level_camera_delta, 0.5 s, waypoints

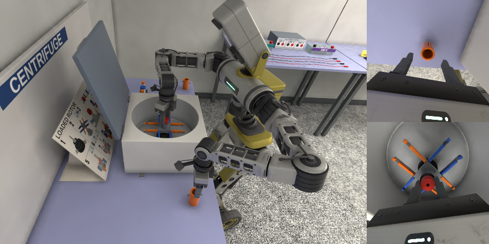R -19 666 803, 0 100 0, 48 0 87, 32. L 128 721 485, 0 100 0, 6 0 100, 72. Base. Camera 1585, 7 64 76, 99 -10 0

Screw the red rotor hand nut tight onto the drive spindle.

R499500500500526500490 L500500500 B500500500
